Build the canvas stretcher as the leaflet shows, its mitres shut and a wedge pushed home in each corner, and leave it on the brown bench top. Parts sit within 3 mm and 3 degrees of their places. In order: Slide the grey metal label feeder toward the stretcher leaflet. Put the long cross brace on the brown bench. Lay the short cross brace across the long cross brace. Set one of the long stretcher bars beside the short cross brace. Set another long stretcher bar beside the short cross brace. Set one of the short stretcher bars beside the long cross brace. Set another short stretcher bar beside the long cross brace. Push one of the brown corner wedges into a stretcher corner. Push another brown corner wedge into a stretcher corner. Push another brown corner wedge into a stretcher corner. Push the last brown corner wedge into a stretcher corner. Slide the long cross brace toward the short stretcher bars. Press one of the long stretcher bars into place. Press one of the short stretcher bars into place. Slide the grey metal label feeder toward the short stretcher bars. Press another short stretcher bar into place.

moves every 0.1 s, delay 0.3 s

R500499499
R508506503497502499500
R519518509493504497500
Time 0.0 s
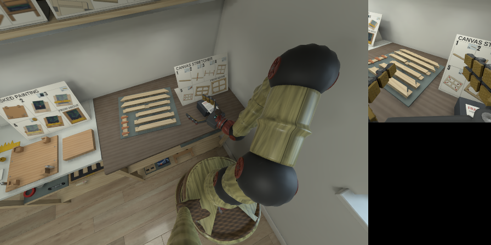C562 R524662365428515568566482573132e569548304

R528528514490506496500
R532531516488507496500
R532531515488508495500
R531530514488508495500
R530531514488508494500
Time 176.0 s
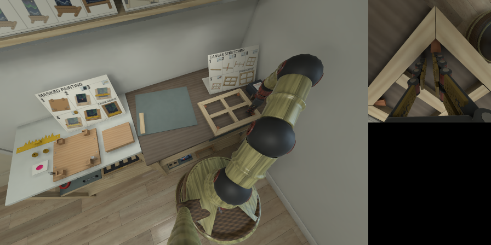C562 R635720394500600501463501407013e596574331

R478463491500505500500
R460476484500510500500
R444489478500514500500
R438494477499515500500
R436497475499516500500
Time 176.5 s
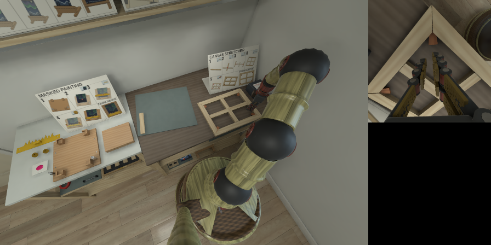C562 R630709393500600501460501408013e592566327

R437498475499516501500
R436498475499516501500
R436497475499516501500
R436497475500516501500
R436497475500515501500
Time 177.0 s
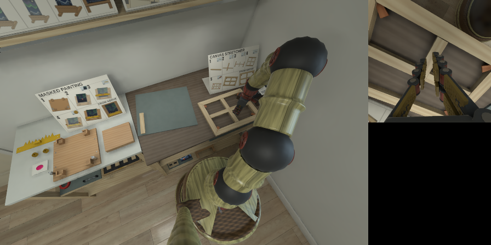C562 R601706382501600501438502421013e577555320

R436497475499515501500
R436498475499516501500
R436498475499516501500
R437498476500516501500
R439499477500515501500
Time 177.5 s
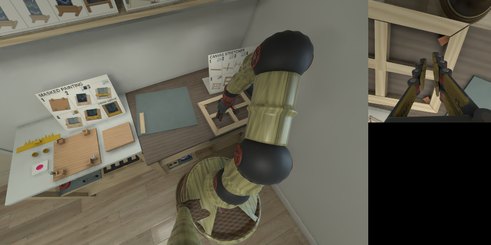C562 R570705371501600501420501441013e560548314

R445504479500514501500
R463516486499510502500
R482525493
R496521498
hold
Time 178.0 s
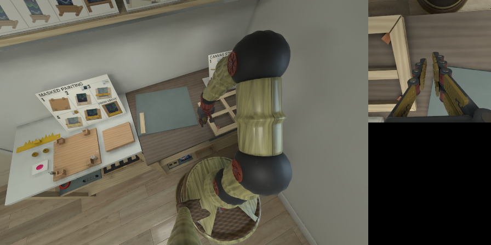C562 R539706360502600501407502464013e545545308

hold
hold
hold
hold
hold
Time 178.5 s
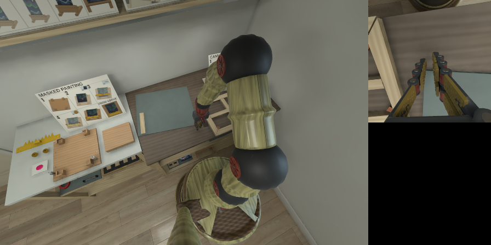C562 R534713357500600500405500468013e542549312

R502500501
hold
R502499500
hold
hold
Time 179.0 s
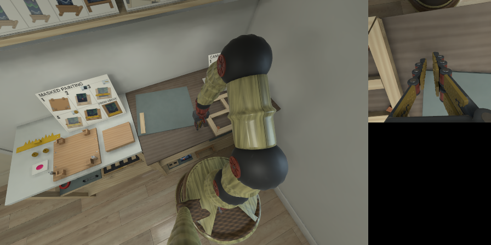C562 R535713358500600500405500468013e543550313

hold
R500507501
R499515503
R499517503
R500511504
R500503508
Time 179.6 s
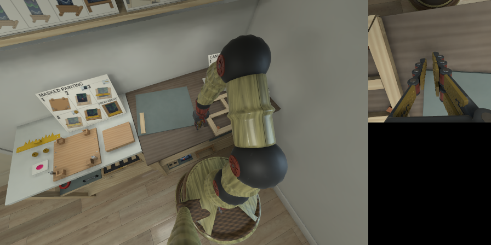C562 R535715359500600500405500468013e542550314

R500500512
R501498517
R502499521501500500500
R502499521
R502498520
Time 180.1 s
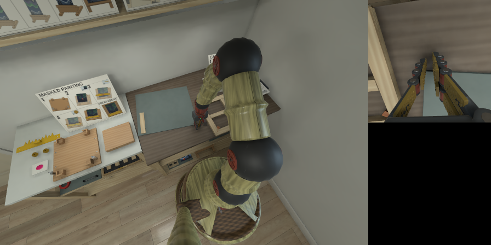C562 R534720363500600499405500468013e541555319

R502498520
R502498520
R502498520
R503499519
R503499519
